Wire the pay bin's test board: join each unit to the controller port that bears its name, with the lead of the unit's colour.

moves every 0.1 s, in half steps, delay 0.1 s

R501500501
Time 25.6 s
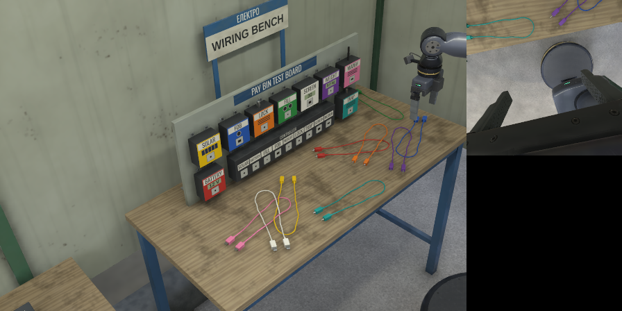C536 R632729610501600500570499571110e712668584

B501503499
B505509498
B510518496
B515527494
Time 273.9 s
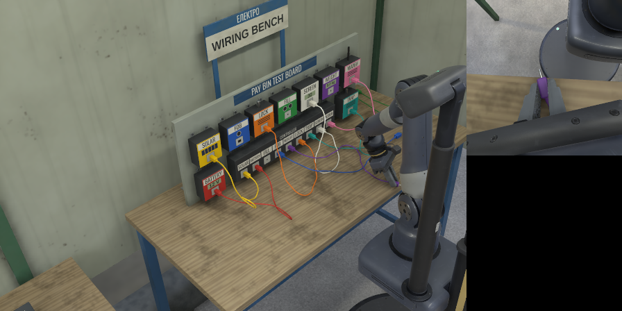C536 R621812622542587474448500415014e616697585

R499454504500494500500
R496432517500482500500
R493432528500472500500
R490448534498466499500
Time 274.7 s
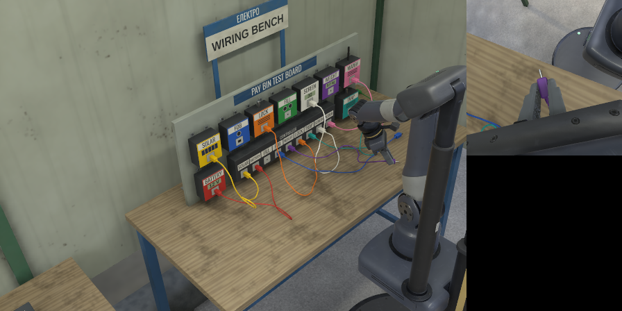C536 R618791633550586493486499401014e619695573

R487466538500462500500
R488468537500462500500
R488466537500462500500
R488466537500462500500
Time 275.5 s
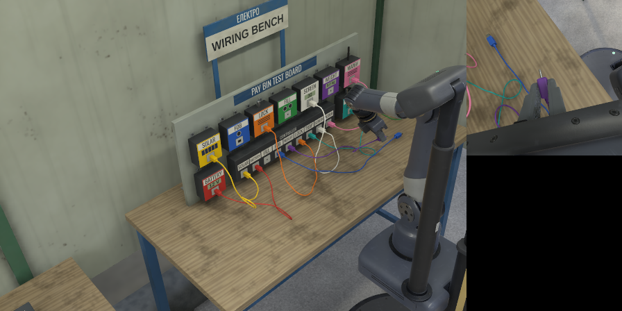C536 R612778649546587519540499408014e621694568

R485468537500464500500
R484468536500462500500
R484470536502462501500
R484470536503462500500
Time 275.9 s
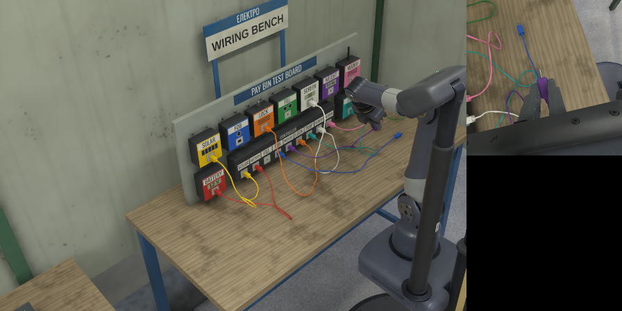C536 R608771657538587531564499424014e622694567

R485470537501462498500
R484470536500462500500
R484472536500462500500
R485472534500462500500
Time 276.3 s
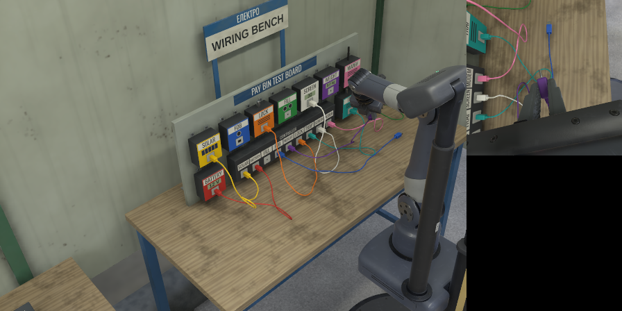C536 R605764666527587542586499448014e623694565

R482474534500462500500
R482474534500462500500
R483474533502462501500
R483474533502462501500
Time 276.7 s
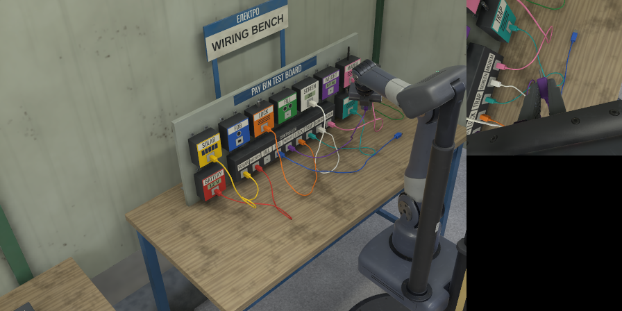C536 R601759673515587547596499471014e622694566

R482478532500462500500
R482480532500462500500
R483480533500462500500
R483480533501462498500
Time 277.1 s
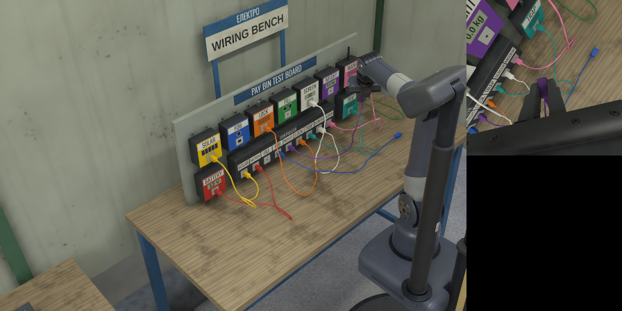C536 R597754680500587550600500500014e622694569

R482484532501462498500
R482488532500462500500
R482494532500462500500
R483498530502462501500
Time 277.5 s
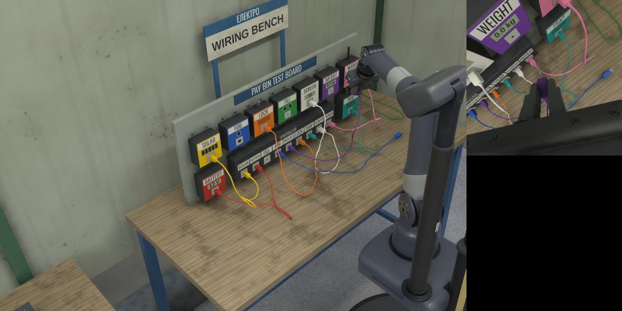C536 R593751687486587548596499529014e621695576

R481512529502462501500
R482534532500462500500
R477546538500466500500
R467548546500474500500
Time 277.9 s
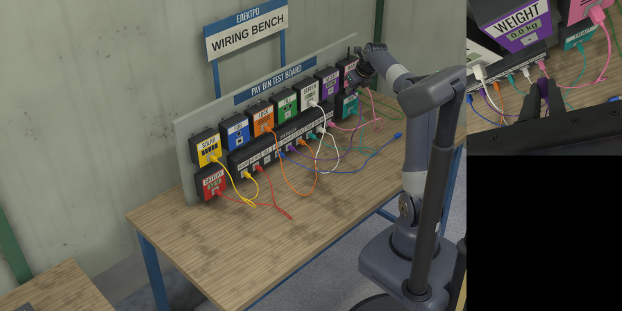C536 R589756694473587542584500555014e620697585

R466536544500484500500
R468520536500492500500
R479506522
R492502509
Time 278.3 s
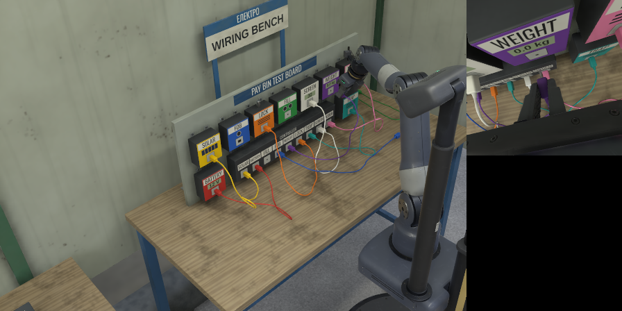C536 R582763703469587538577500563014e617701597

R500500500
hold
hold
hold
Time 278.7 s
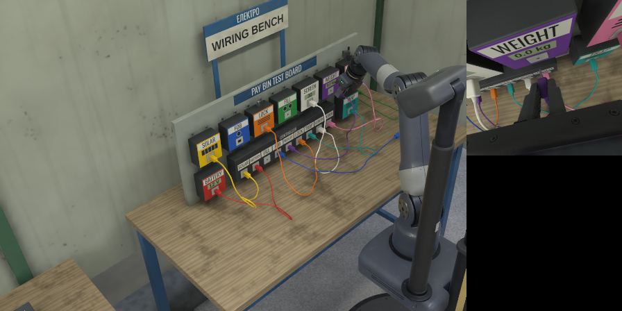C536 R582763704469587539577500563014e617702599

hold
hold
R501498498
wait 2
R496500507500498500500
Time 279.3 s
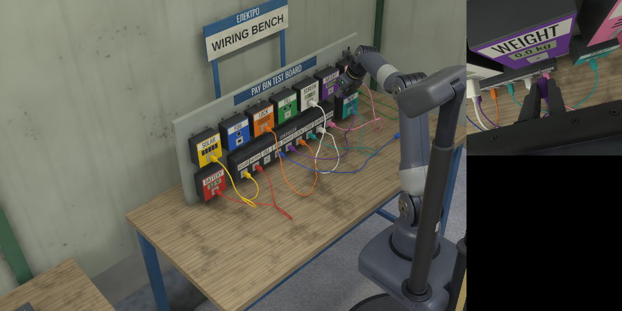C536 R582763704469587539577500563014e617702599

R492502516
R488502518500498500500
R489500514
R490498512502500501500
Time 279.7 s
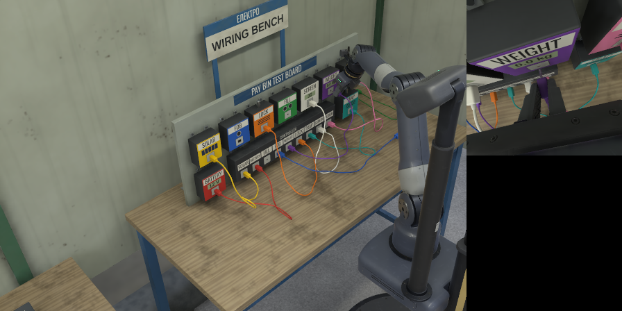C536 R580763708468587538576500564014e616704603

R490498512
R489498514502500501500
R487496515503500503500
R486496517505500504500
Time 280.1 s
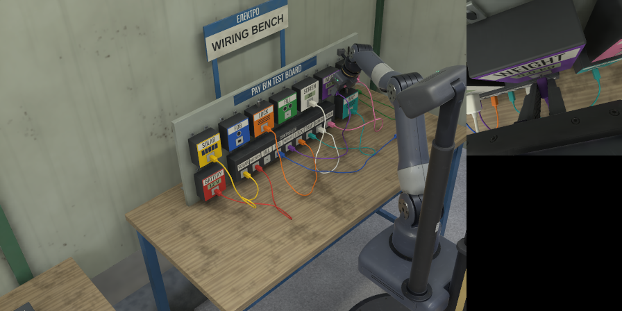C536 R578764710468587538576500565014e615705605

R482496519
R487496515
R489496514
R495496506506500502500
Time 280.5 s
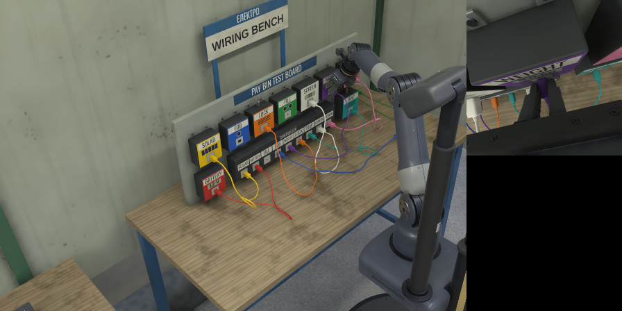C536 R577763710468587537576500564014e614706607

R503496497504500501500
R504496495
hold
hold
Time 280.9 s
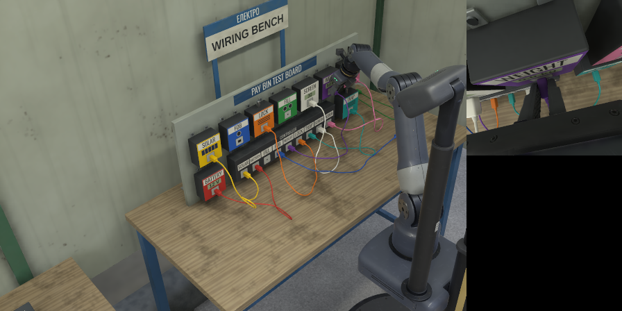C536 R577764710468587539577499564014e614705605

R503496497500500500520
hold
hold
hold
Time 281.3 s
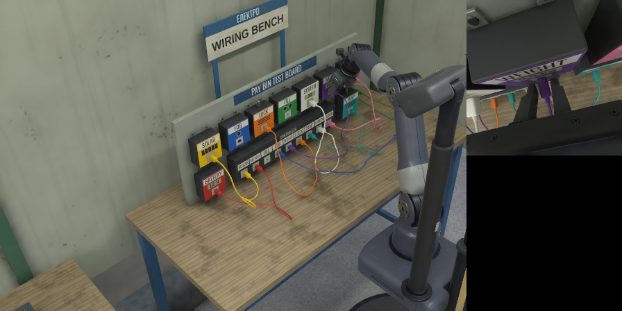C536 R578763710469587539577499564027e615705605

hold
hold
R503496497
R508484491
R517472483500502500500
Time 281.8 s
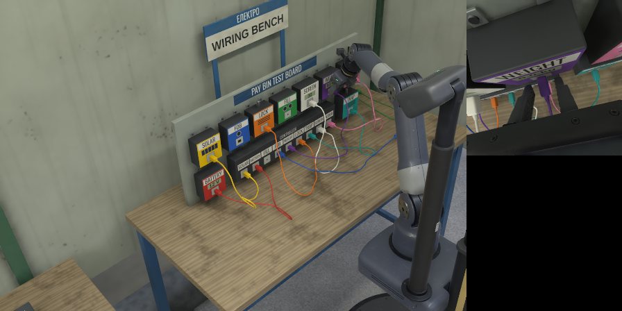C536 R578763710469587539577499564034e615705605

R542462468500508500500
R570460456499518502500
R592470451500528500500
R602486452500534500500
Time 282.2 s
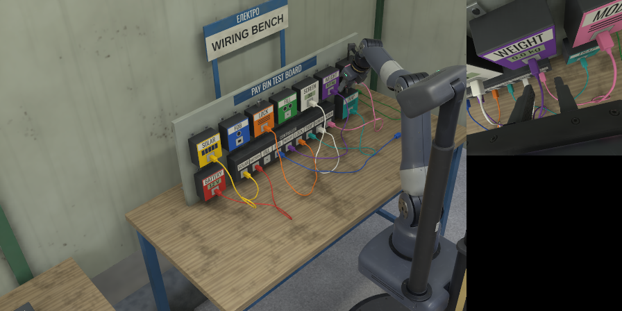C536 R592755701473586543584499554034e620699592

R599496455500536500500
R597502458500538500500
R590508463498538499500
R585512466498538499500
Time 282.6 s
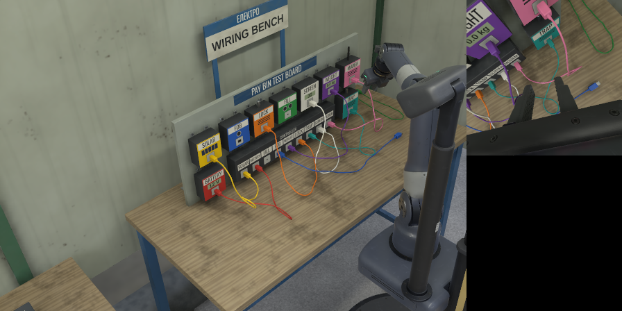C536 R613755691486586548596500528034e623695579

R577518473498538499500
R570524478500538500500
R564530482500538500500
R557534485498540499500
